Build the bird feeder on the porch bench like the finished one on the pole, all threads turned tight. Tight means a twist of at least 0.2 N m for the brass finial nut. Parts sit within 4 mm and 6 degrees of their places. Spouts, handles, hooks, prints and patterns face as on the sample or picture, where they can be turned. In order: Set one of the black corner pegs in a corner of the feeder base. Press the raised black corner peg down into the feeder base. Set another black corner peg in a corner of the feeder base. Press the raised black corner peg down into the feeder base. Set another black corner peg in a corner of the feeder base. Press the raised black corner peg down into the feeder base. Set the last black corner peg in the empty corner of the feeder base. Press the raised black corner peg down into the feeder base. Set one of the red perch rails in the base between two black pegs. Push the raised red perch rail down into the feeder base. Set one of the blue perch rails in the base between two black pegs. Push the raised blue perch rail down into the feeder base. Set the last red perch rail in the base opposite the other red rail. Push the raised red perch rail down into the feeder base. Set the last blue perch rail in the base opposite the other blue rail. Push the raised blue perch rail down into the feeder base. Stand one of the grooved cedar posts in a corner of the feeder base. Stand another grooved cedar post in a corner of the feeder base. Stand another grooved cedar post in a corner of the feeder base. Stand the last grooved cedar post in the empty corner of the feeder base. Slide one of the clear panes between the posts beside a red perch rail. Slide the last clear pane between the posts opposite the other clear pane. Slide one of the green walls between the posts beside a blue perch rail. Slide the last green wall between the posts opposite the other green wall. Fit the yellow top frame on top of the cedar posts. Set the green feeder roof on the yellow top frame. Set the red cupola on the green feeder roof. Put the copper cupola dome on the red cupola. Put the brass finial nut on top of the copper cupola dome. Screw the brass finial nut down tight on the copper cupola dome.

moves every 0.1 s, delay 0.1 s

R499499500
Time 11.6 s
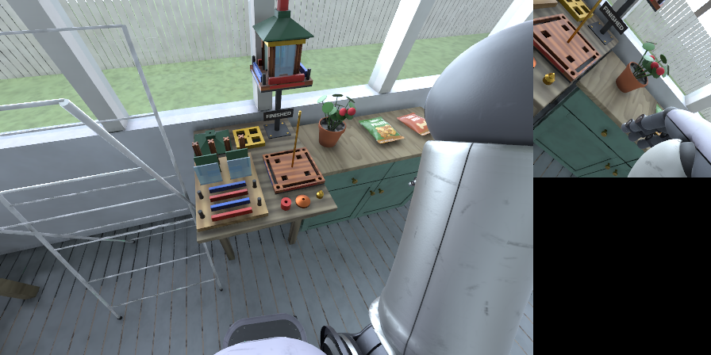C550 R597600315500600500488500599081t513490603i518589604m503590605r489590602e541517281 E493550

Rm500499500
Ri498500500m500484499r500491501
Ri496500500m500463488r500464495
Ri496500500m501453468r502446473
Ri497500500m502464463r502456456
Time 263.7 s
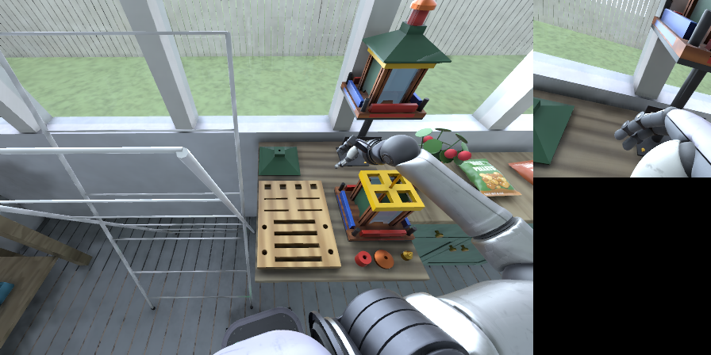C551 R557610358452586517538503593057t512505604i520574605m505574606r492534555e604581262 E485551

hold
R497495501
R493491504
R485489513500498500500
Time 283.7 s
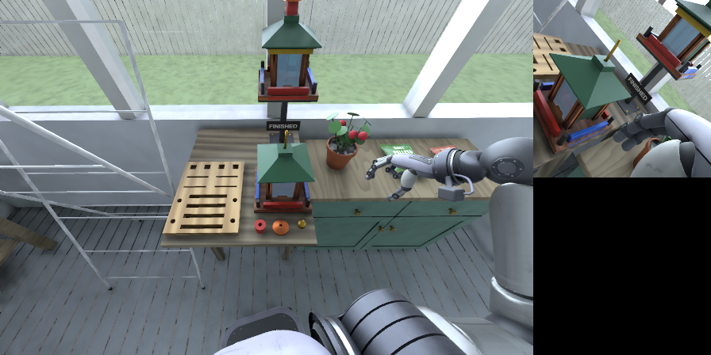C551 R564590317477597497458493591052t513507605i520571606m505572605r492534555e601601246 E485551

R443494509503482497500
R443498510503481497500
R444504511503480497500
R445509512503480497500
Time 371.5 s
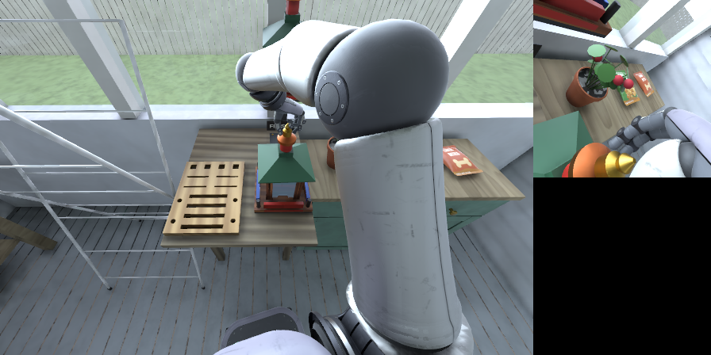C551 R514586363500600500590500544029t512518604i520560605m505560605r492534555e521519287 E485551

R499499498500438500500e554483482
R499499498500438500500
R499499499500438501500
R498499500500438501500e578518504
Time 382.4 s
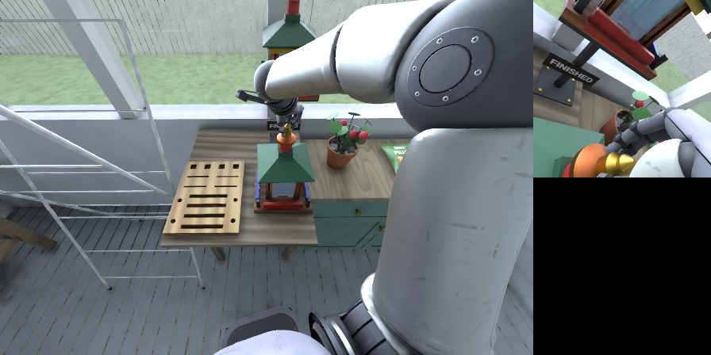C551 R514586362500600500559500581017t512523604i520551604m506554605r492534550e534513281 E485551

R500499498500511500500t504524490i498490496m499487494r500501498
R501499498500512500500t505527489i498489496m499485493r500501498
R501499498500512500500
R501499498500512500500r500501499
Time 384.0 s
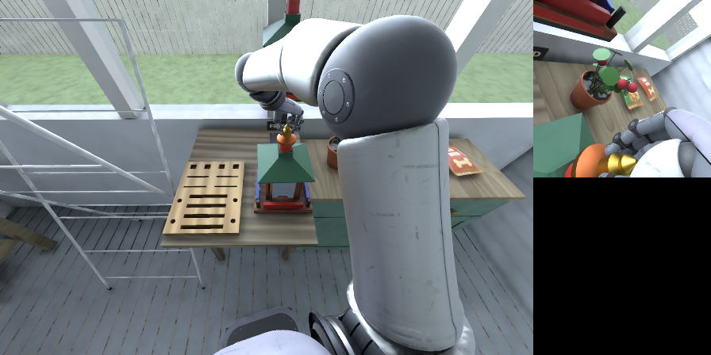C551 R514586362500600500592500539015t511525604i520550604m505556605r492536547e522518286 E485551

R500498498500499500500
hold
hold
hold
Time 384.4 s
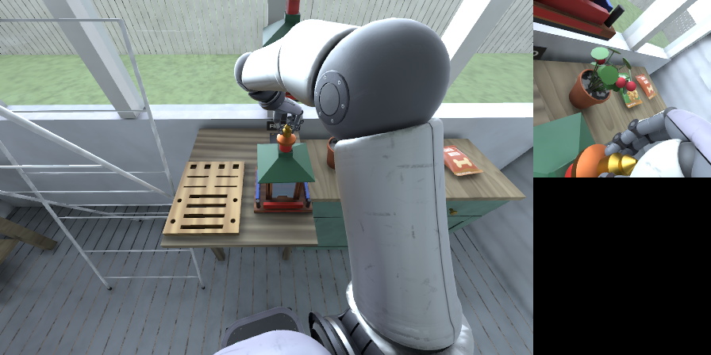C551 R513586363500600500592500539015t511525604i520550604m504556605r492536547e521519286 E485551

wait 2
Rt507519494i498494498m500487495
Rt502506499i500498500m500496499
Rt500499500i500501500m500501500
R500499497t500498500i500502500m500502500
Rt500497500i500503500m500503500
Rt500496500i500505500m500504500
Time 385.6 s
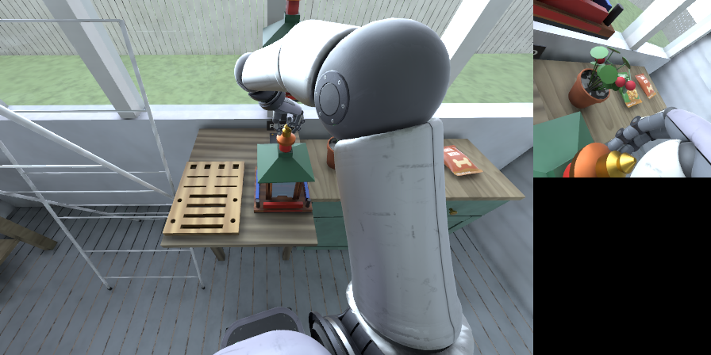C551 R514586363500600500592500538029t511518604i520559605m505561605r492535550e521519287 E485551

Rr500500503
hold
Rm501500501
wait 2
R500499499500498500500
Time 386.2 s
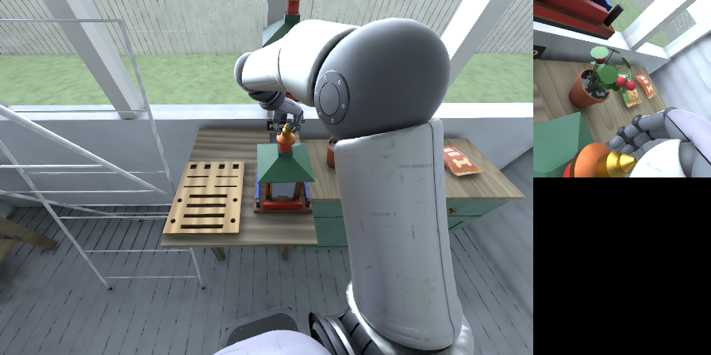C551 R513586363500600500592500538030t513518604i520561605m506561606r492534555e521519287 E485551

R499499499500492500500
R499499498500483500500
R500499498501472500500
R500499498501462500500e529485485
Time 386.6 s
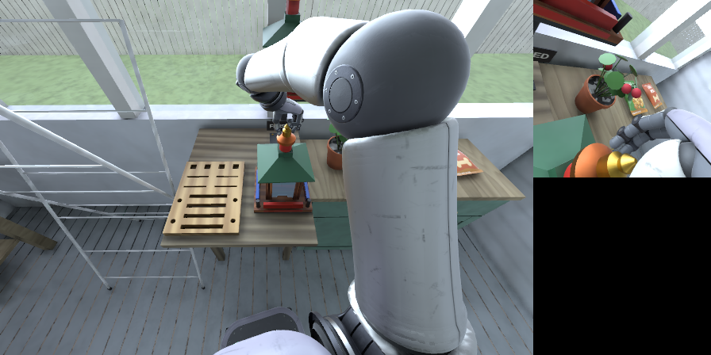C551 R513586363500600500587500550030t513518604i520561605m506561606r492534555e522517285 E485551

R500499499500450500500
R500499499500442500500
R500499499500442500500
R499499499501449500500e560505499
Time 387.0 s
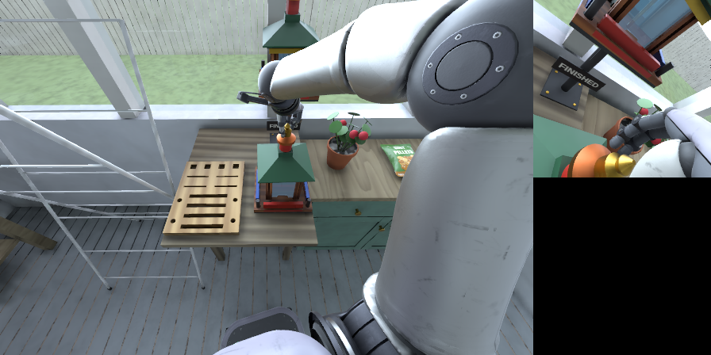C551 R514586363500600500542500591030t513518604i520561605m506561606r492534555e535512281 E485551

R499499499501460500500
R499499499500471500500
R499500499500483500500
hold
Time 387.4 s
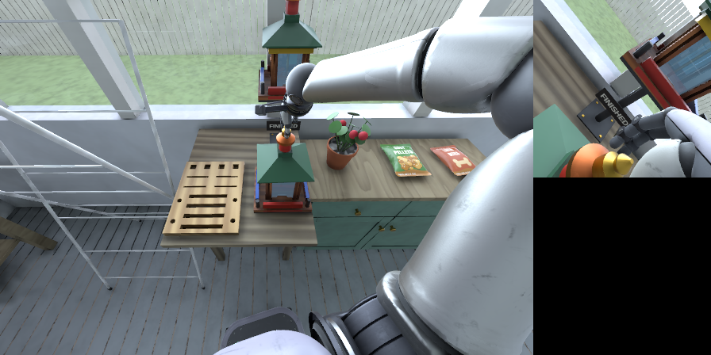C551 R513586362500600500495500600030t513518604i520561605m506561606r492534555e554515280 E485551

hold
hold
R499499500
Rt500499500i500501500
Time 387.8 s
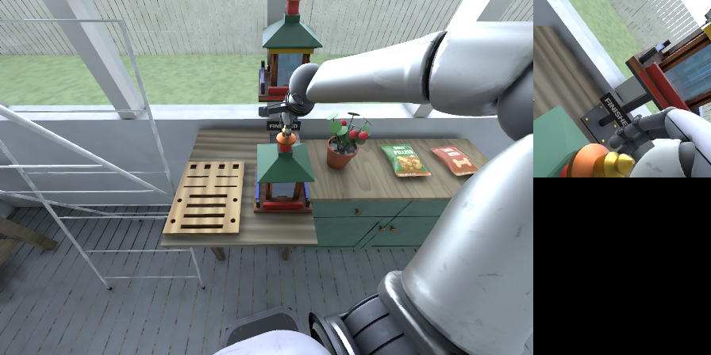C551 R514586362500600501491499600030t513518604i520561605m506561606r492534555e556516281 E485551

R500499499t500504500i499499500m500497499
R500499498499500499500t501509499i499496500m499495498r500500498
Rt501514497i499494499m499492497
R500499499t500498500i500500501m500502500r500500501
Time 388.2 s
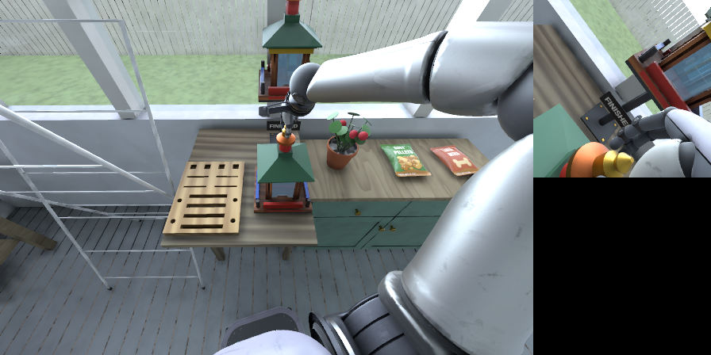C551 R514586362500600500492500600025t513521604i519559605m505557604r492534554e557516281 E485551

Rt499496501
Rt499495501i501503501m500506502
Rm500502501
Rt500505500i500494500m500497501
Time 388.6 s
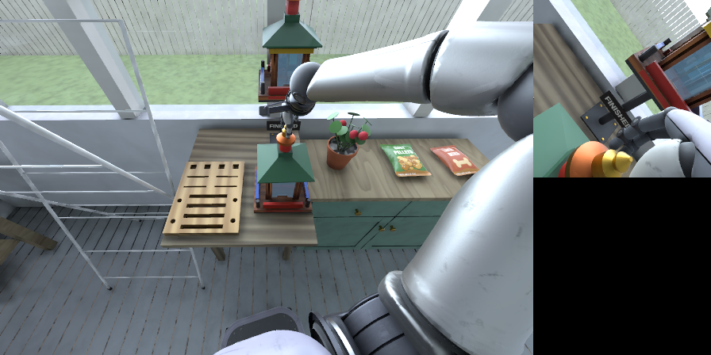C551 R514586362500600500492500600030t513518605i520560606m505560605r492534555e557516281 E485551

R498500498t500507500m500495500
R498500498500501501500i500493500m500494500
R498500499500505501500t500501500i500493500m500494500
R499500500500510500500i500498500m500494500
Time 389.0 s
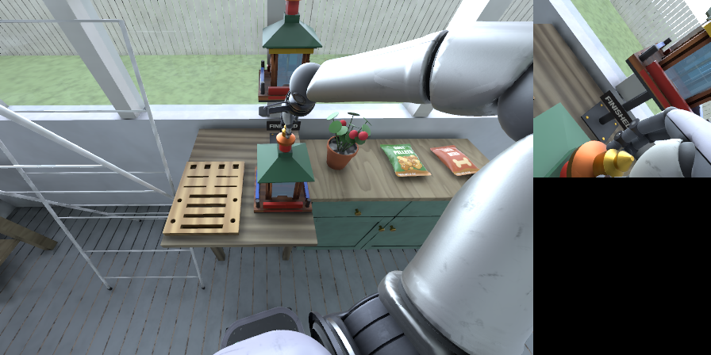C551 R514586362500600500492500600021t512522605i520555606m505555606r492534556e556516281 E485551

R498500500500513499500t501507498i499495498m500497498
R498500499500514499500t502521493i498490496m500493496r500500498
R499499498501514500500t504532487i498485494m499488493
R500499499501514500500t504531487m499487494r500500497
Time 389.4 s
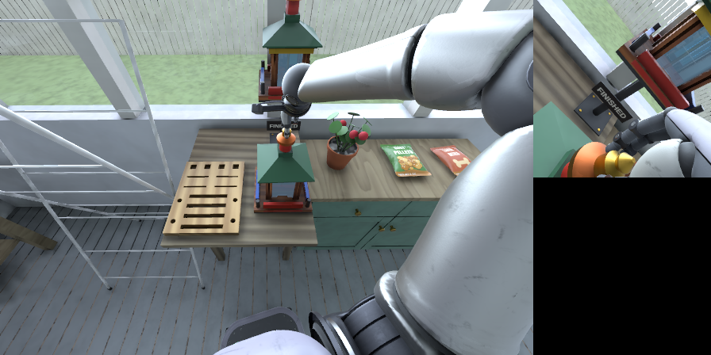C551 R514586362500600499508501600018t512523604i520552605m505554605r492534555e551514280 E485551

R500498499500514500500t503524492i498489496m499490496e486497499
R500498499500514500500t504525491i497489496m500488495r500500498
R500499499500514500500t506528489i497487495m500487494r500500498
R501499499500514500500t507530487i497486495m500485493r500500498
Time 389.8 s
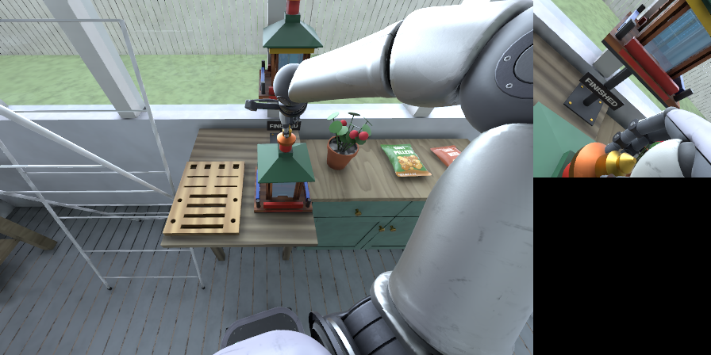C551 R514586362500600500525500597017t509524604i520551605m505554605r492534552e545512279 E485551

R500499499500514500500t508532486i497485494m499484492r500500498
R501499499500514500500t509532486r500500498
R501498499500514500500t510532486r500500498
R501498498500515500500
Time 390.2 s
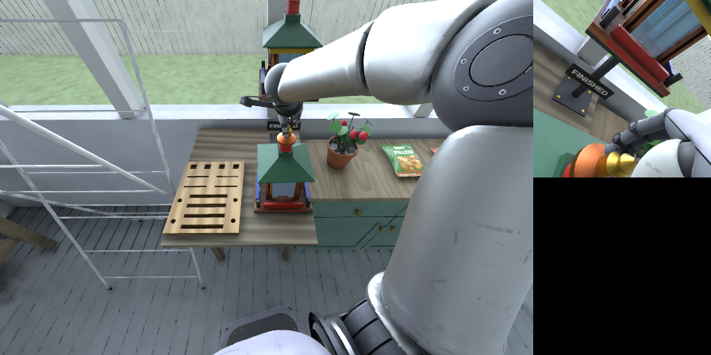C551 R514586362499600500540500591016t507524604i520550605m507555605r492534550e539512280 E485551

R501499498500515499500t513532486i497487495m498483492r500501498
R502499498500515499500
R502498498500515500500
R502499498500515500500t515532485m497481491r500501499e491503504
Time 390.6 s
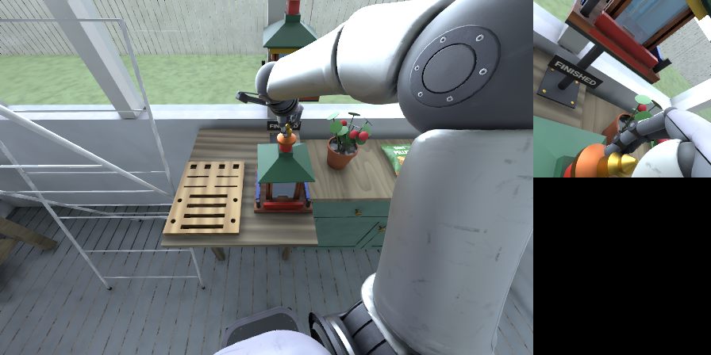C551 R514586362500600500556500583015t506525604i520549605m508556605r492535547e534512280 E485551

R502499498500515500500
R502499497500514500500t516532485
R502498497499510500500
Rt517532484m495480490
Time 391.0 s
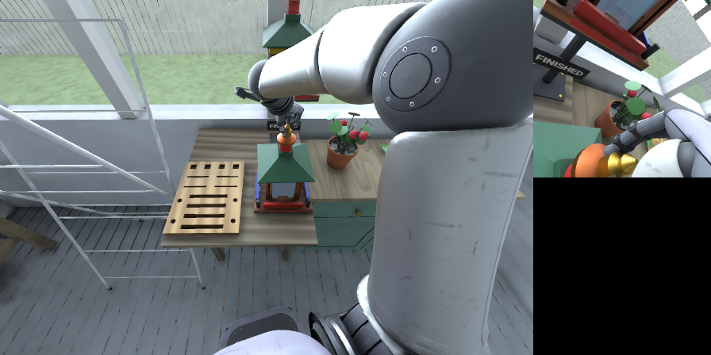C551 R513586362500600501569500573015t506525604i520549605m509556605r492536547e530513281 E485551

hold
R502499497t518532484
Ri497486494m502484493
R500499499500500500500t513531485i496484493m503486494
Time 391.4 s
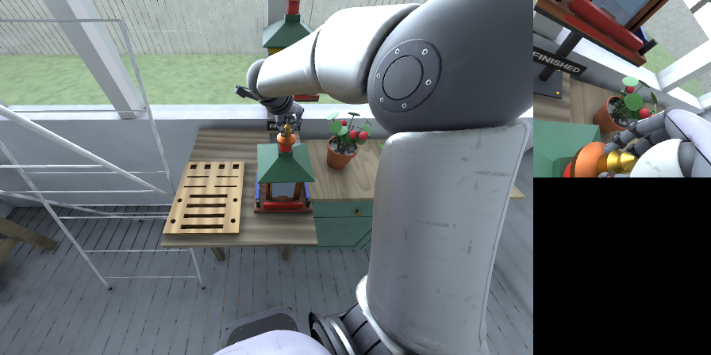C551 R514586362500600500570500571014t511525604i521551606m501553605r492536547e529514282 E485551

hold
Rm501484492
hold
Rt510527488i496486494m502486493
Rt505512497i498494498m501494498
Rt500499500i500501500m499500500
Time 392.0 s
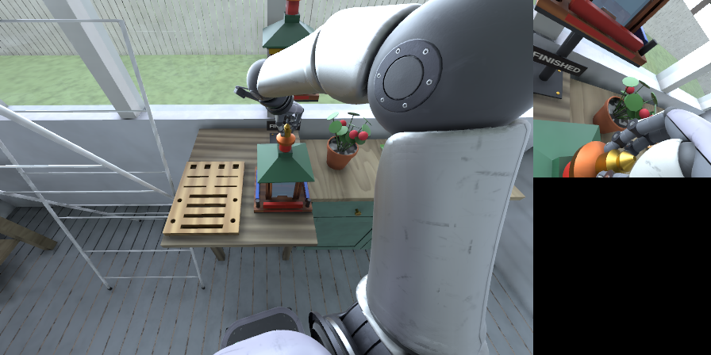C551 R513586362500600500570500572016t512525604i522552606m504555605r492536547e529514282 E485551

Rt500498500i500502500m499501500
Rt501497500i500503500m499503500
Rt501497500i500504500m499504500
Rt501494500i500508500m501507500r500499503
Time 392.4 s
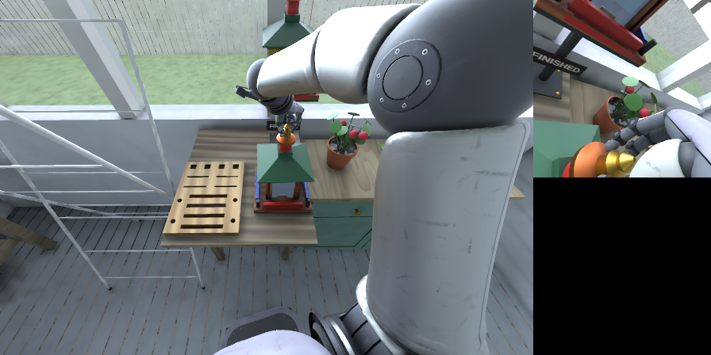C551 R513586362499600500570501571022t512522604i522555606m502557605r492536547e529514282 E485551

Rt500496500i498507500m502504500r500498505
Ri498504500m503501500r500498506
Ri498500500r500499505
Rr500500504
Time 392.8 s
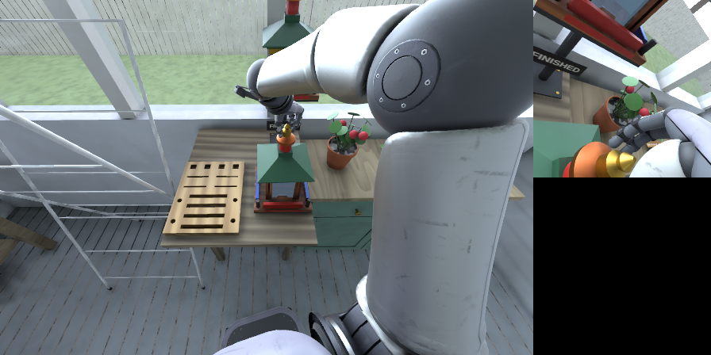C551 R513586362499600500570501571031t512518604i520562606m505561606r492534552e529514282 E485551

hold
Rt500501500
hold
hold
hold
Rt500497500i500503500m500503500
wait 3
R499498499
R499493499
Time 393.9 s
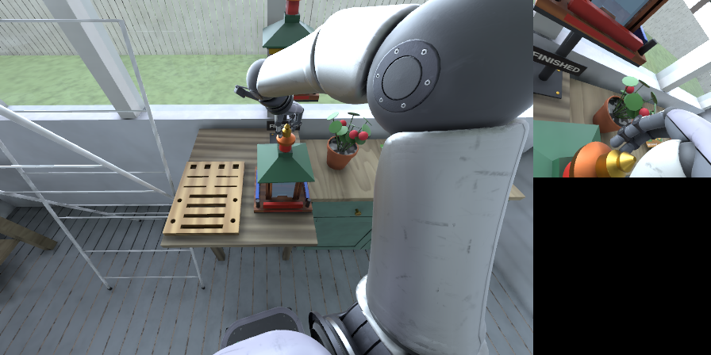C551 R513586362499600500570501571035t512515604i520563606m505564606r492534555e529514282 E485551

R499485499
R499475499
R498468499
R493463501
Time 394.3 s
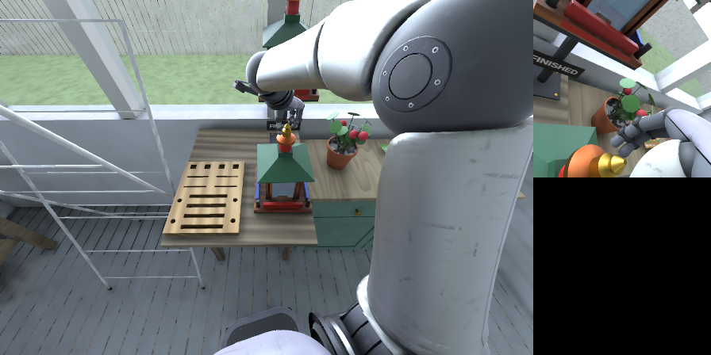C551 R513582362500600500570501571036t512515604i520563606m505564606r492534555e530513281 E485551

R486464502
R473475502
R464488501e482507507
R459496499
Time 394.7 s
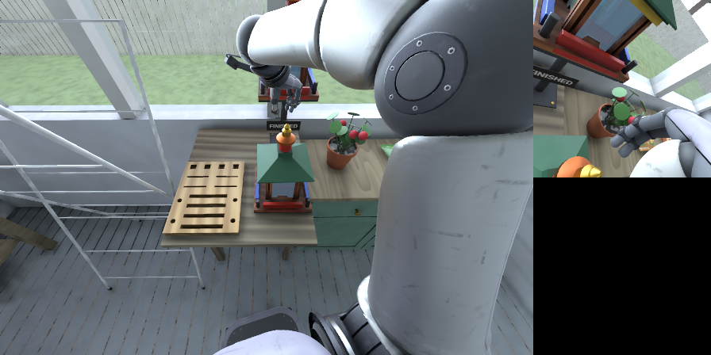C551 R509570363499600500570501571036t512515604i520563606m505564606r492534555e528512280 E485551

R461497497
R469497496
R479498496
hold
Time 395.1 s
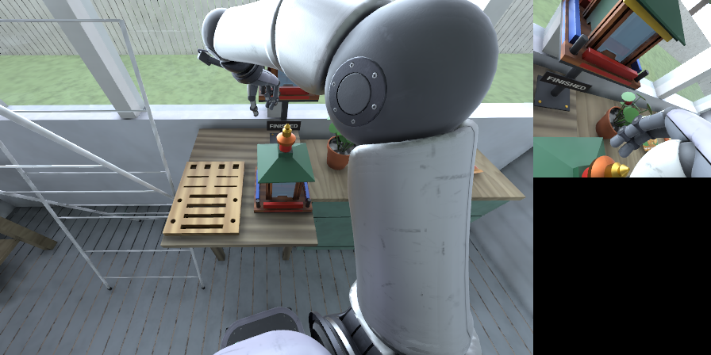C551 R496569362500600500570501571036t512515604i520563606m505564606r492534555e521515282 E485551

R496499498
hold
hold
hold
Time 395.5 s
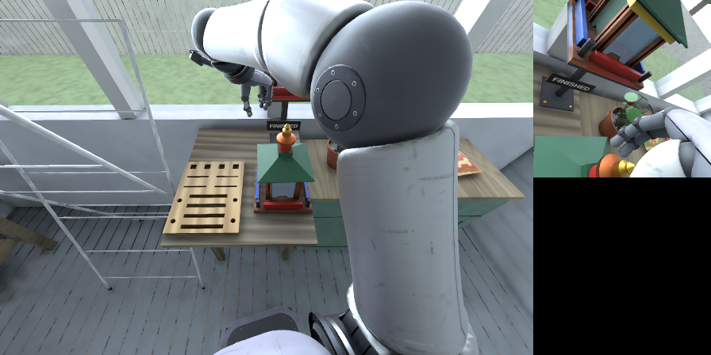C551 R493569362500600500570501571036t512515604i520563606m505564606r492534555e519516282 E485551

hold
hold
hold
hold
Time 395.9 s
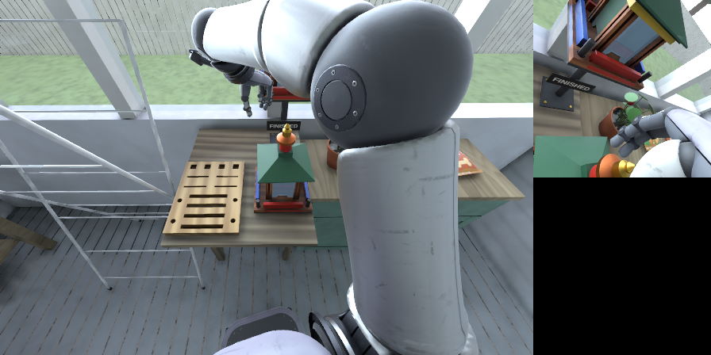C551 R493569362500600500570501571036t512515604i520563606m505564606r492534555e519516282 E485551

hold
hold
hold
hold
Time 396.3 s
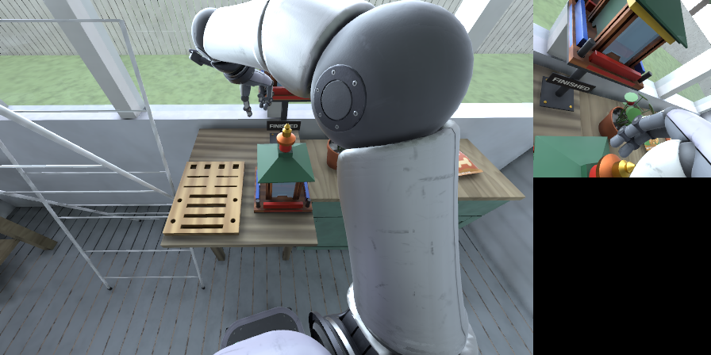C551 R493569362499600500570501571036t512515604i520563606m505564606r492534555e519516282 E485551

done
